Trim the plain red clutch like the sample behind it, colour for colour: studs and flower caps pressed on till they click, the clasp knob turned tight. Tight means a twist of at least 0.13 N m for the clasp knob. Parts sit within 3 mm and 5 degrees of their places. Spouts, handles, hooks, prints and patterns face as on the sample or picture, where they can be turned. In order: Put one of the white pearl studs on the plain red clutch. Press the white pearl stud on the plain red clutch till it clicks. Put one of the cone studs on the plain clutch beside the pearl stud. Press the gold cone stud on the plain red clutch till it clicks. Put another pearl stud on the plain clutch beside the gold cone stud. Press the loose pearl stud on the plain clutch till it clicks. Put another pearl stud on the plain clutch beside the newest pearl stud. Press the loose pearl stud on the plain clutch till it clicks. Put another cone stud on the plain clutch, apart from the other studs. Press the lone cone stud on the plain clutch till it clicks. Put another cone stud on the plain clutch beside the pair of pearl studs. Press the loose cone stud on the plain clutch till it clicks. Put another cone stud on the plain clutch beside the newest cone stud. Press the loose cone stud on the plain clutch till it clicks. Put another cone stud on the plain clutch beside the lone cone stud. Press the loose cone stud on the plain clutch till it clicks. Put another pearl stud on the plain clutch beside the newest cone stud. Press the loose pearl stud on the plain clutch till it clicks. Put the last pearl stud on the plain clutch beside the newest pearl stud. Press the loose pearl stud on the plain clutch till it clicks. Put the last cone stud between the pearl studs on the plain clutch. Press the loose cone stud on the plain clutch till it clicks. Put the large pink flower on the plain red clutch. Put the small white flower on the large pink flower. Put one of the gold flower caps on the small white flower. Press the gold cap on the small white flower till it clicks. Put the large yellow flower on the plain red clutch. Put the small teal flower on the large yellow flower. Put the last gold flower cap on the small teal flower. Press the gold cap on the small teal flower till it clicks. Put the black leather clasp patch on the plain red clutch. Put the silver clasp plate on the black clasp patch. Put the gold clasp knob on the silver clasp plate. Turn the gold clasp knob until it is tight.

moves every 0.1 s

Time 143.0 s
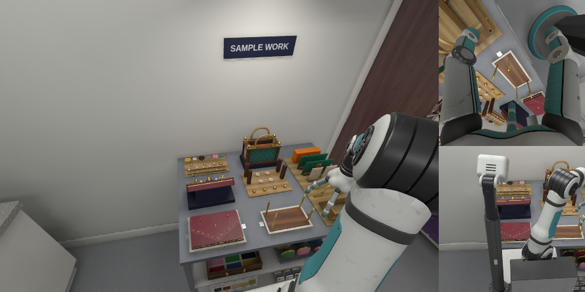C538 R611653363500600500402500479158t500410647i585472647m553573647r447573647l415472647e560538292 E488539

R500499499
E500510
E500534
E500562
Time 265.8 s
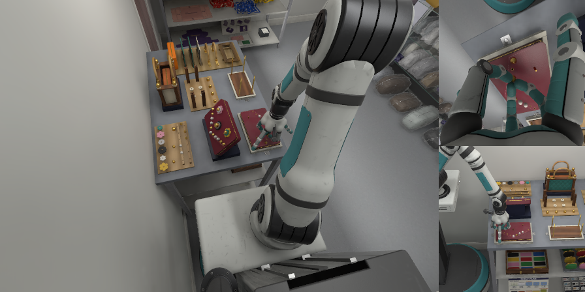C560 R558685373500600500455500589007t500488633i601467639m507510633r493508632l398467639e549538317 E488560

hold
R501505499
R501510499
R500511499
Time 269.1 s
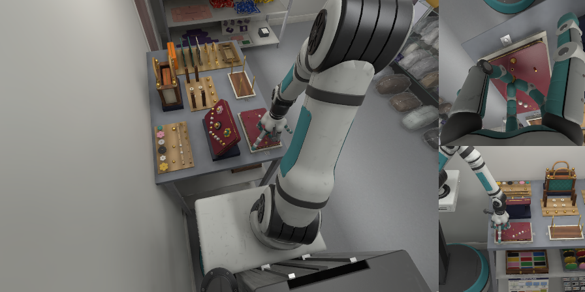C560 R558685373500600500455500589007t500489633i601467639m507510633r493508632l398467639e549538317 E488560

hold
hold
Ri499501500m498498498r501499499l496499497
Rt500498502i511497491m499499500r500501501l492498494
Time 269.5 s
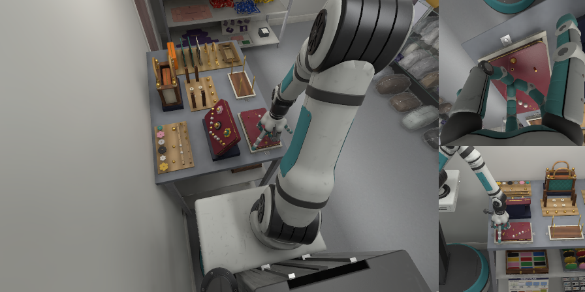C560 R558685373500600500455500589004t500491631i600467639m507509632r493507631l398466638e549538317 E488560

Rt500498502
hold
Ri505498496l496499497
Rl496499497
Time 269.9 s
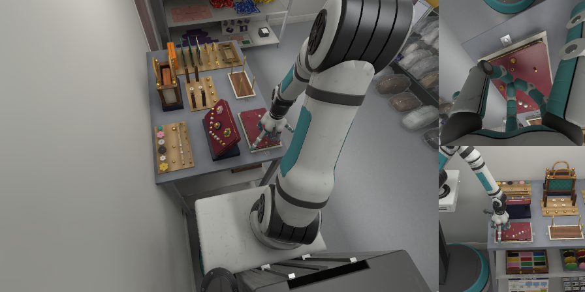C560 R558685373500600500455500589006t500489633i613464629m507509633r493508632l391465633e549538317 E488560

Rl496499496
Rl497499497
Rl497499497
hold
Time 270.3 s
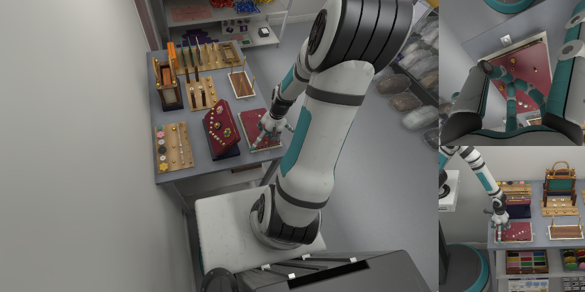C560 R558685373500600500455500589006t500489633i613463629m507509633r493508632l390464632e549538317 E488560

R500495499
R500491499l497499497
R501492499
hold
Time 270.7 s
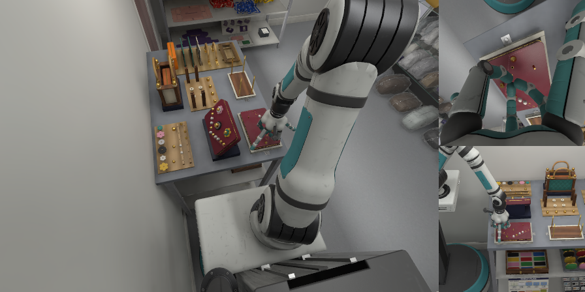C560 R558683373500600500455500589006t500489633i613463629m507509633r493508632l389464631e549536316 E488560

hold
hold
R500499499t500497503m501502502r499503503
Rt500483511m507510508r493512511
Rt500455517m523532518r478532517
